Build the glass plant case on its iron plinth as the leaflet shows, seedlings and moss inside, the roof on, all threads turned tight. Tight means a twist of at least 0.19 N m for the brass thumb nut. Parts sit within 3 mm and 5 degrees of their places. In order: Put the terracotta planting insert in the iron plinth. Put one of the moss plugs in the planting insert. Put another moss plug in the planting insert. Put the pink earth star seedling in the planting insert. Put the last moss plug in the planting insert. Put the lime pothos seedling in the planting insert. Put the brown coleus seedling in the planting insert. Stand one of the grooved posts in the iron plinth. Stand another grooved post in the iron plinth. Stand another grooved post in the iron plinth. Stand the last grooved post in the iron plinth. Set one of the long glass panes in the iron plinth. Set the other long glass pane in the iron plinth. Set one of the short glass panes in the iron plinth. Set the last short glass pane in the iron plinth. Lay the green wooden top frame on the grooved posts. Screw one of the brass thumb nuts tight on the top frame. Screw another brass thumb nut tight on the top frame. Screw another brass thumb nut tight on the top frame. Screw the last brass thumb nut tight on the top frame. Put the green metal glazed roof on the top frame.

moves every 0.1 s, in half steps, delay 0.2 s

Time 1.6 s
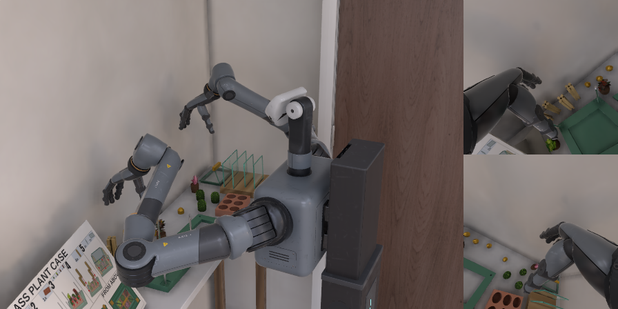C523 R466670712501600500413500549096t517487622i529606624m506607625r482607621e557677718 L418694619500600500588499452096t517513622i529394623m506393625r482393621e439684524

hold
Rm500498500
Rm500481499r501490501
Rm500456486r504458495
Ri500499500m500444464r505436468
Rm500457457r504447448
Rm500480468r501474453
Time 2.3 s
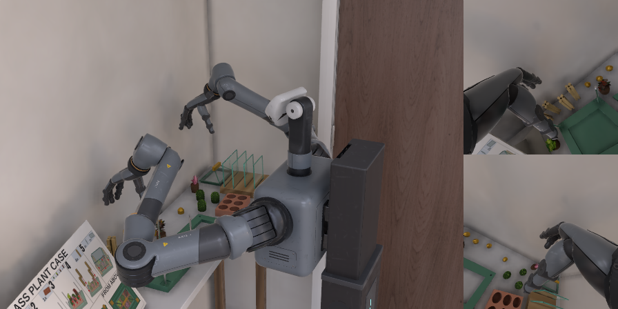C523 R466670712501600500413500549081t517487622i529606624m506564611r486566615e557677718 L418694619500600500588499452096t517513622i529394623m506393625r482393621e439684524

hold
Rm500498493r500500492
Ri500499501m500499495r500500497
R506514500499494501500t500506502i499490502m500500496 L501492486
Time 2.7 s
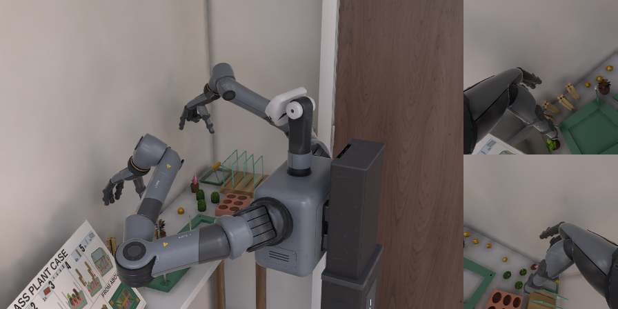C523 R466670712501600500413500549071t517487622i529605624m506544579r487540569e557677718 L418694619500600500588499452096t517513622i529394623m506393625r482393621e439684524

R515536502497482503500t500511502 L501482465
R529562506496470501500t500512502i499493501 L499470439
R539584508494460502500t500506500i500497499 L499456415
R544596507491454502500t500503499i500497499 L499450402
